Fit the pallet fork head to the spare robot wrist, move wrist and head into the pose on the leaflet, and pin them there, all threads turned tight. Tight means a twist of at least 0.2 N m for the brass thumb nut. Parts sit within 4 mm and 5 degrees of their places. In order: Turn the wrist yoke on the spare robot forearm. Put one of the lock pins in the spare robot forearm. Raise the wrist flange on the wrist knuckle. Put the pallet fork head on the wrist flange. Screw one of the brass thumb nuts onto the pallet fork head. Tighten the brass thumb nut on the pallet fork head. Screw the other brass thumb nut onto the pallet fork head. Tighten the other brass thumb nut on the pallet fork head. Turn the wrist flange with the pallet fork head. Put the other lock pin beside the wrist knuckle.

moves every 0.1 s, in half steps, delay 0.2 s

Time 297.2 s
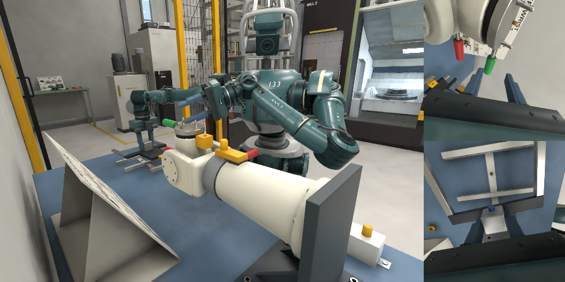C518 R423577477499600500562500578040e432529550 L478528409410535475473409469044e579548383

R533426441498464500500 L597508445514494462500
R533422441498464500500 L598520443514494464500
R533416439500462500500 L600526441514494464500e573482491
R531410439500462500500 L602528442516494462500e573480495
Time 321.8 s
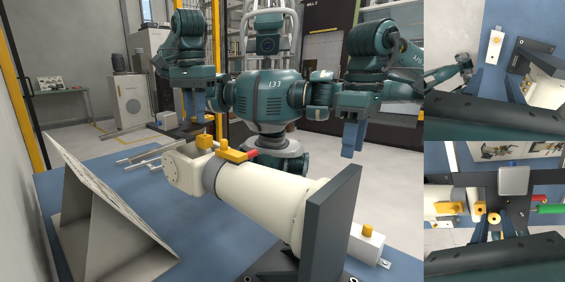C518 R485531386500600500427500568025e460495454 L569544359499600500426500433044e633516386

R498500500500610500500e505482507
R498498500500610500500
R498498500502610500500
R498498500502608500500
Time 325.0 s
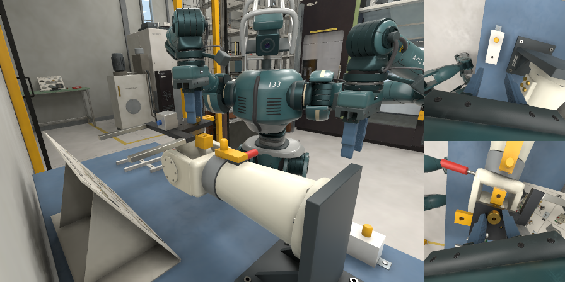C518 R485531386500600500479500402033e469480460 L569544359499600500426500433044e633516386

R500500500498390502500
R500500500498390502500
R500500500500392500500
R500502500500392500500
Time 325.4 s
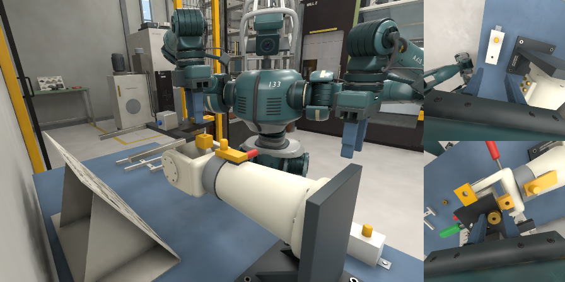C518 R485531386500600500556500417033e466483459 L569544358499600500426500433044e633516386

R500500500500390500500
R500500502498390502500
R500500500498390502500e492508498
R498500500500390500500
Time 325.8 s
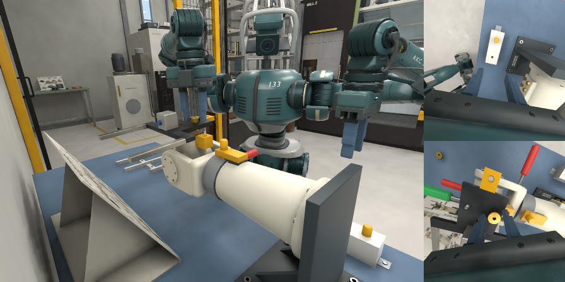C518 R485531386501600500600499493033e462488457 L569544359499600500426500433044e633516386

R500500500500390500500
R500502500498390500500
R500500500498390500500
R500500500500390502500
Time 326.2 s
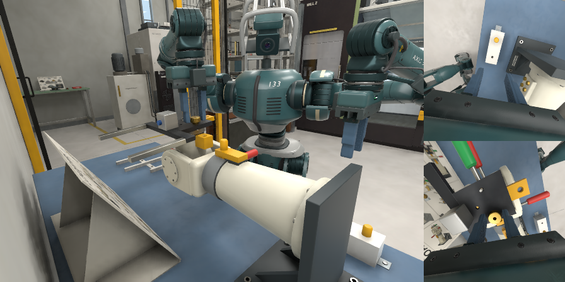C518 R484531386501600500581499559033e461489456 L569544359499600500426500433044e633516386

R500500500500392502500
R500500500500390500500e498506498
R500500500498390500500
R500500500498390500500
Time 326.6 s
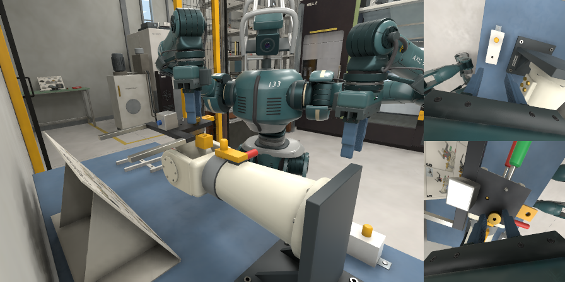C518 R484531386500600500514500599033e460492455 L569544359499600500426500433044e633516386

R500500500500390500500
R500500500500390502500
R500502500498390502500
R500500500498392500500
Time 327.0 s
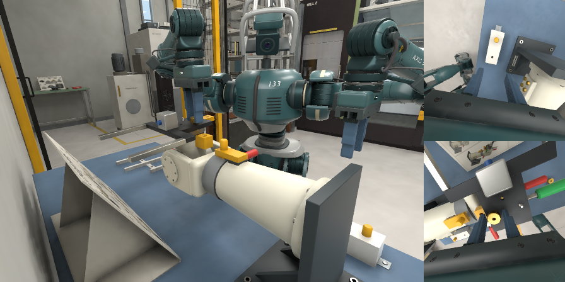C518 R484530386501600500431500572033e459495454 L569544359499600500426500433044e633516386

R500500500500394500500
R500500500500410502500
R500500500500432502500
R500500500500462500500
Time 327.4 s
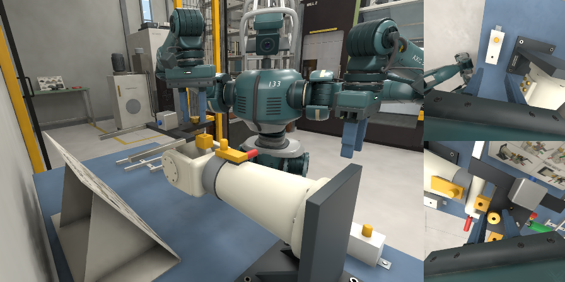C518 R484531386501600500400501503033e459497453 L569544359499600500426500433044e633516386

hold
hold
hold
R500500500500526500488
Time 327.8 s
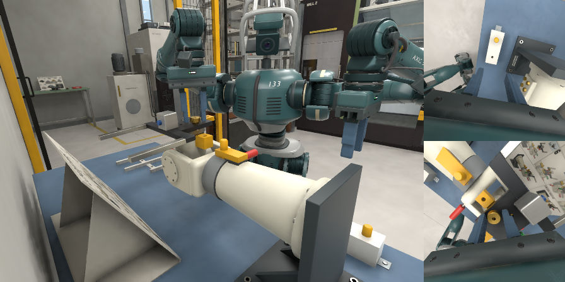C518 R484531386501600500402501479033e459498453 L569544359499600500426500433044e633516386

R500500500500552500500e501490504
R500500500500580500500
R500500500502598500500
R500500500502608498500
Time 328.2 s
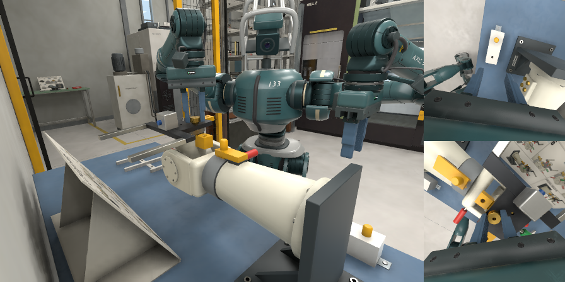C518 R485531386501600500400501498025e459497453 L569544359499600500426500433044e633516386

R500500500500610500495
R500500500500610500500
R500500500500610498500e503484507
R500498500500610498500
